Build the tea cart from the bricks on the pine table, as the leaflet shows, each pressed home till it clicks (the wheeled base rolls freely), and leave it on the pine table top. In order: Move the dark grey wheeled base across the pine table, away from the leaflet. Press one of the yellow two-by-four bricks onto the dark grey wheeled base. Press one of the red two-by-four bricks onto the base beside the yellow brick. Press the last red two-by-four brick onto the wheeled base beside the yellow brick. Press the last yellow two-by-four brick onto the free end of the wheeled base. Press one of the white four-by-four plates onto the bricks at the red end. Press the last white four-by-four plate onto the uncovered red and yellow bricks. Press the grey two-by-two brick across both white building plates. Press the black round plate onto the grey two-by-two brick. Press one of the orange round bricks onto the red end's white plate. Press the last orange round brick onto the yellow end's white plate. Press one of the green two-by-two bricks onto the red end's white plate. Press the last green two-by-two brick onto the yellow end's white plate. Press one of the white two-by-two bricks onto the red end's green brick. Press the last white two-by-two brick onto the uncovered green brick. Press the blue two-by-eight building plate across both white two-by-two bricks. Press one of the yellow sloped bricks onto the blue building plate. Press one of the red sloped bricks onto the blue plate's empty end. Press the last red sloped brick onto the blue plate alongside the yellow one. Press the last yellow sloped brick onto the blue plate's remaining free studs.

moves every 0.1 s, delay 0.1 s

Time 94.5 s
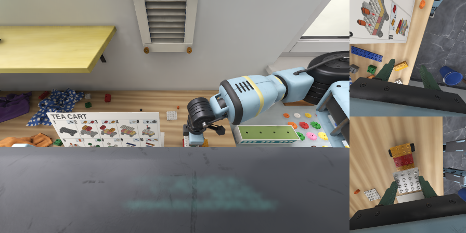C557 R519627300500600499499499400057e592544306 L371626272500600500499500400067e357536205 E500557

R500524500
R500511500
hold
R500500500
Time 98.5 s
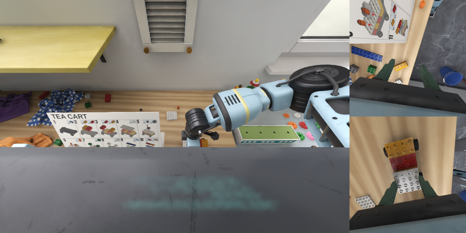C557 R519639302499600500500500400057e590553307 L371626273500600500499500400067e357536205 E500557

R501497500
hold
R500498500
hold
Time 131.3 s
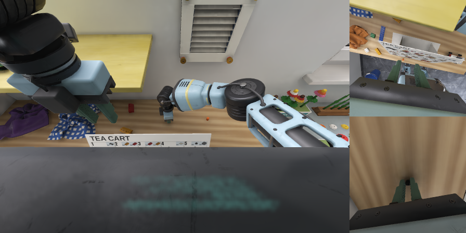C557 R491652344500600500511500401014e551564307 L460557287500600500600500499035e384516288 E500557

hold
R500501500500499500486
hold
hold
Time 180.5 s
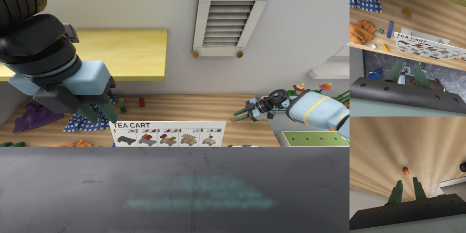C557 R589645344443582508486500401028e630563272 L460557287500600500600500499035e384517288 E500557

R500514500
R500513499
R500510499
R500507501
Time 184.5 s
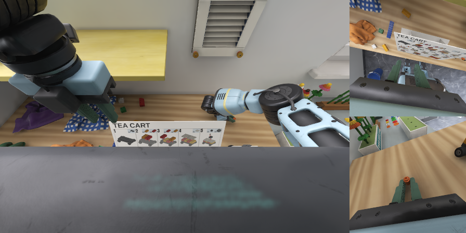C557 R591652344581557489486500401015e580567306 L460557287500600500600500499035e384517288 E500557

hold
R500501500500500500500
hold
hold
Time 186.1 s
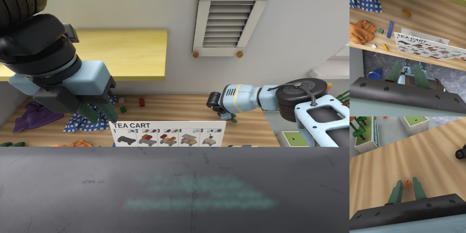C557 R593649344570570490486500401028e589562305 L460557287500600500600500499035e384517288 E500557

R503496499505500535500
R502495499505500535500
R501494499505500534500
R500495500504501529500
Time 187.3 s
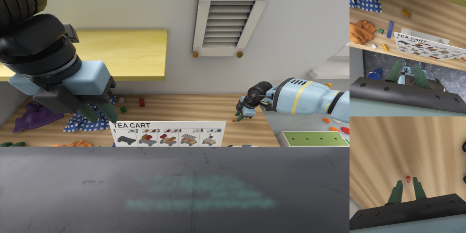C557 R594645344500600501485501401028e624553283 L460557287500600500600500499035e384517288 E500557

R500506499499500500486
R500511499
R500511500
R500508501
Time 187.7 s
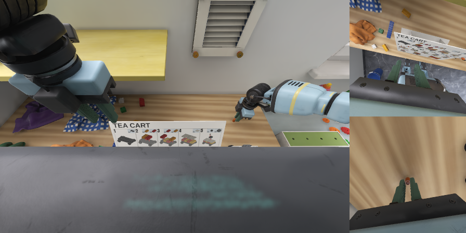C557 R594648343500600499485499401014e624554284 L460557287500600500600500499035e384516288 E500557

hold
hold
hold
R500502499500500500486
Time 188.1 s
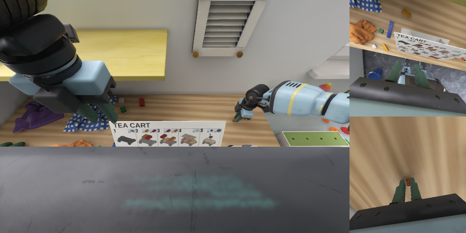C557 R594649344500600500485500401014e623555285 L460557287500600500600500499035e384517288 E500557

hold
hold
hold
R500500499
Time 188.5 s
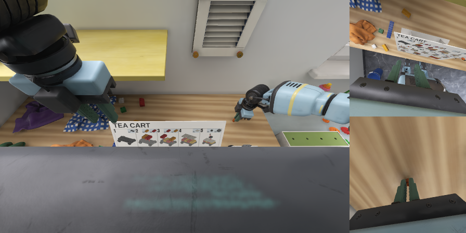C557 R594649344500600500485500401008e623555284 L460557287500600500600500499035e384517288 E500557

R500493498
R500482494
R501468480500499500500
R502461464
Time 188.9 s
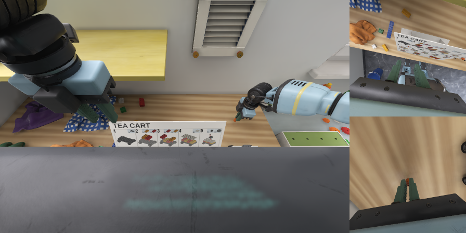C557 R594644341500600500486500401008e625553283 L460557287500600500600500499035e384516288 E500557

R502460452500498501500
R502462446500496501500
R502464444499496500500
R502466443499496500500
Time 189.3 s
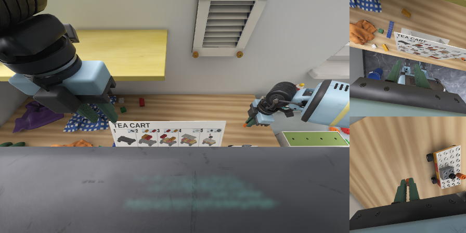C557 R594627321500600501490501401008e637546266 L460557287500600500600500499035e384517288 E500557

R502474441499496500500
R502486440499496500500
R502511446499496500500
R501532457499497500500
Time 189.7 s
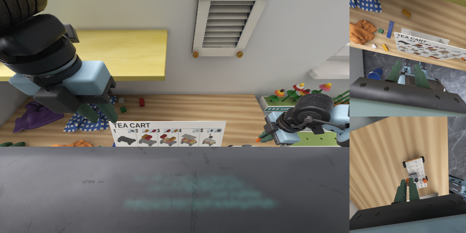C557 R595619297500600501496501400008e645543244 L460557287500600500600500499035e384517288 E500557

R500534472499497500500
R500524485
R500513493500499500500
hold
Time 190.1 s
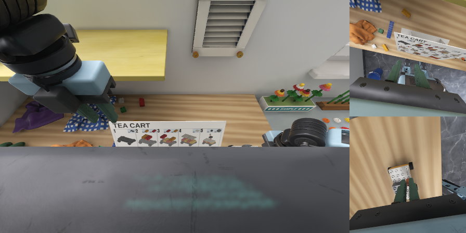C557 R595631286500600500499500400008e646545237 L460557287500600500600500499035e384517288 E500557

hold
hold
hold
hold
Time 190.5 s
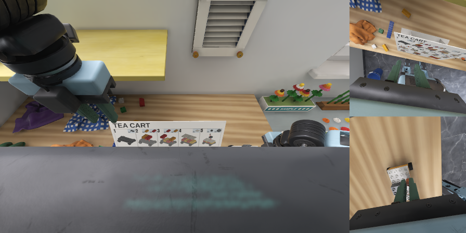C557 R595632285500600500499500400008e646545237 L460557287500600500600500499035e384517288 E500557

hold
hold
hold
R500502500
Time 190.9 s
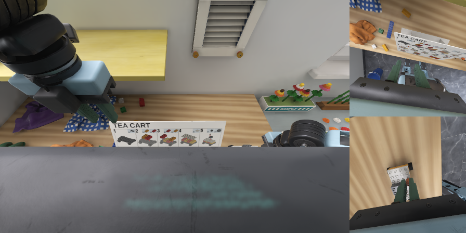C557 R596632285500600500499500400008e646545237 L460557287500600500600500499035e384516288 E500557

R500504500500499501500
R501505500
R501505500
R500505500
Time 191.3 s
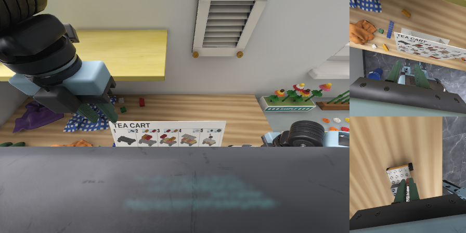C557 R596633286499600500500500400008e646546237 L460557287500600500600500499035e384517288 E500557

R500505500
R500504500
R500504500
hold
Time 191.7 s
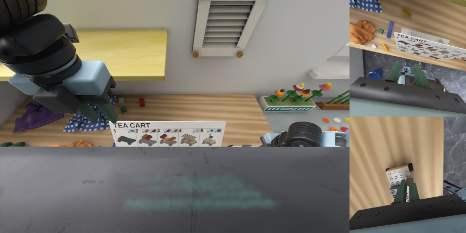C557 R596635286499600500500500400008e646546238 L460557287500600500600500499035e384516288 E500557

hold
hold
hold
R500501500
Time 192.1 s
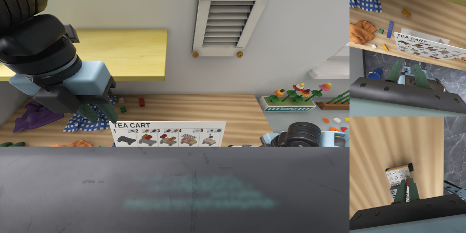C557 R596635286499600500500500400008e646546238 L460557287500600500600500499035e384517288 E500557

hold
hold
hold
R501501500500500500522 L500500500500500500495
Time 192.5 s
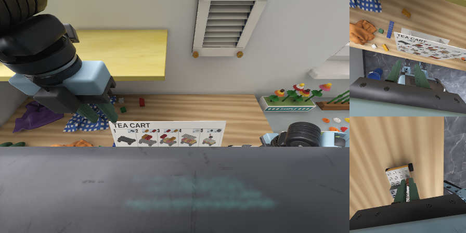C557 R596635286499600500500500400008e646546238 L460557287500600500600500499035e384517288 E500557

hold
hold
hold
hold
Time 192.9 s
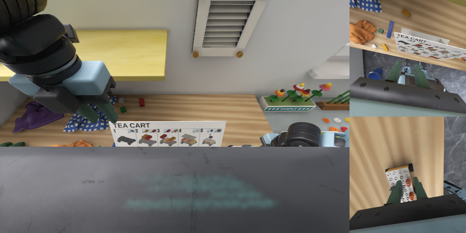C557 R596636286499600500500500400030e646546238 L460557287500600500600500499035e384517288 E500557

hold
hold
hold
R502494500
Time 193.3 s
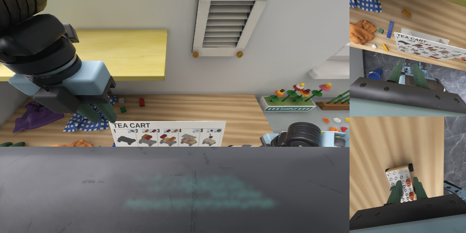C557 R596635286499600500500500400030e646546238 L460557287500600500600500499030e384517288 E500557

R506485501
R516472502
R529458504e502496463 Le501500500
R533457504
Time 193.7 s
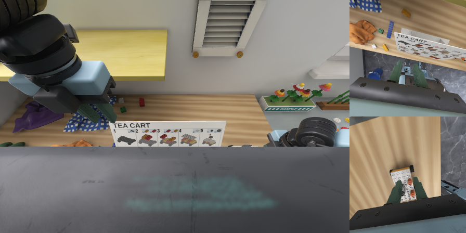C557 R601627286499600500500500400030e647544232 L460557287500600500600500499030e384517288 E500557

R526466503500500500500
R516480501
hold
hold
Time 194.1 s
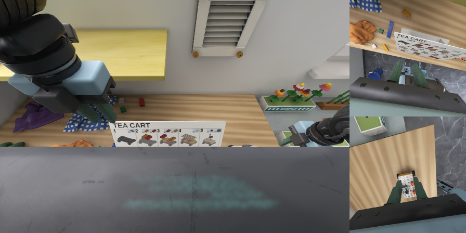C557 R610614287499600500500500400030e646544221 L460557287500600500600500499030e384516288 E500557

R500500500
hold
Le501505503
Le504515509
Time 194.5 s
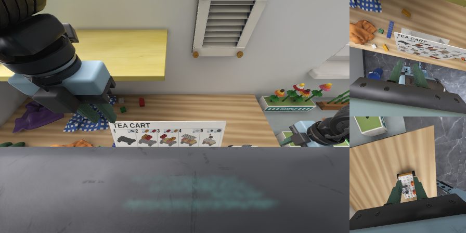C557 R610614287499600500500500400030e646544220 L460557287500600500600500499030e384516288 E500557

Le506522513
Le509525514
Le509524513
Le510524512
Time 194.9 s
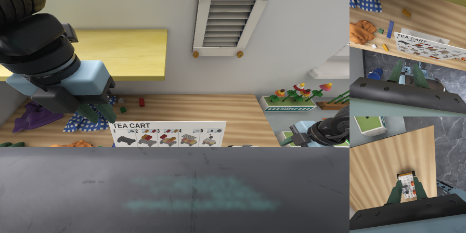C557 R610614287499600500500500400030e646544220 L460556287500600500600500499030e386525293 E500557

Le512525513
Le512523511
hold
hold
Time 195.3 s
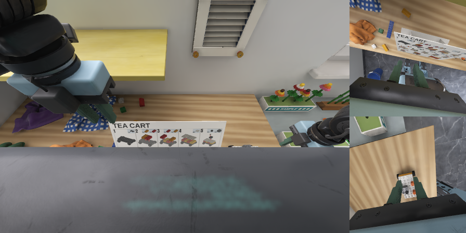C557 R610614287499600500500500400030e646544220 L460557287501600500600499499030e391535298 E500557

hold
hold
hold
L492501498e490498493
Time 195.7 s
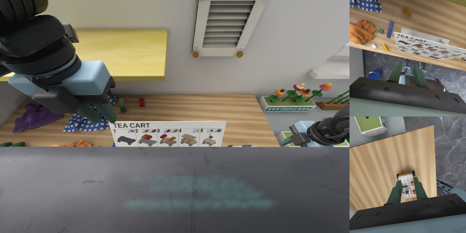C557 R610614287499600500500500400030e646544220 L460557287500600500600500499030e391536298 E500557

L483503496499502500500e476495483
L468505492498503499500e458491464
L455507489497504499500e448496449
L448509488497505499500e448507441
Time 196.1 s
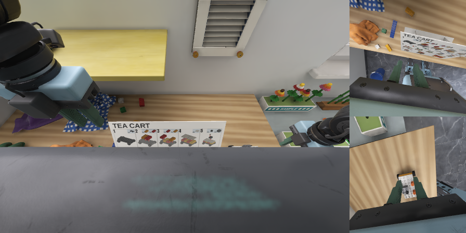C557 R610614287499600500500500400030e646544220 L450558284501600498600499496030e381533290 E500557

L446510488497505499500
L445510488497505500500
L445509488496505500500
L445510488496506500500
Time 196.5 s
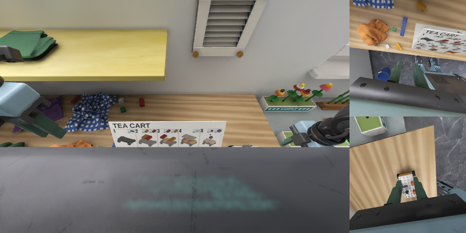C557 R610614287499600500500500400030e646544220 L427562279502600493599497489030e361537262 E500557

L445511489496506500500
L445511490496506501500
L445512491496506501500
L444512491496506500500e504492447
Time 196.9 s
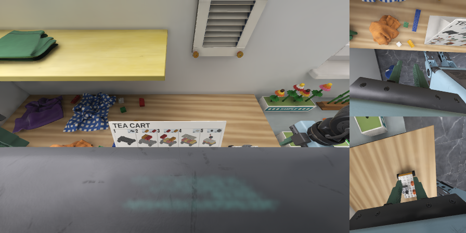C557 R610614287499600500500500400030e646544220 L404567275502599487598496481030e354537230 E500557

L444513491496507500500e506491455
L444514491496508501500e508484463
L445514492496508502500e509476472
L445515493495509502500e509471483
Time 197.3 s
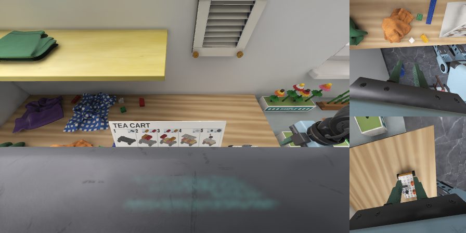C557 R610614287499600500500500400030e646544220 L383572272501598481596494473030e356531210 E500557

L445516494495509502500e508472492
L445518494494510502500e504482500
L445519494494512503500e500494505
L446523495493515503500e497502509
